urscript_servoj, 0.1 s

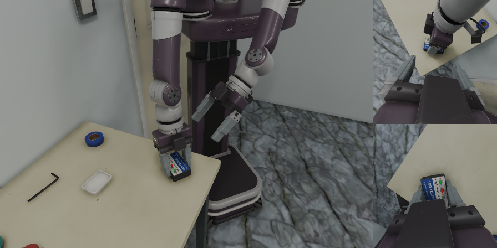R joints 33 42 59 60 36 13 -76, 423 -389 23, 20 3 -98, 13 -99 0, 54. L joints -46 43 78 13 75 26 -101, 395 -288 117, 9 -70 -71, -99 -13 0, 94. Torso joints 831. Camera 902 -538 559, -74 28 -61, 36 93 -1
servoj([0.5733, 0.7378, 1.0218, 1.0489, 0.6346, 0.2231, -1.3187]) # right
rq_move(107) # right
servoj([-0.7955, 0.7534, 1.3539, 0.2296, 1.3039, 0.4551, -1.7654]) # left
rq_move(0) # left
set_torso([0.831])

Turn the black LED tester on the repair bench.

servoj([0.5739, 0.7369, 1.0236, 1.0492, 0.6353, 0.2235, -1.3199]) # right
rq_move(58) # right
servoj([-0.7939, 0.7544, 1.3520, 0.2302, 1.3022, 0.4561, -1.7649]) # left
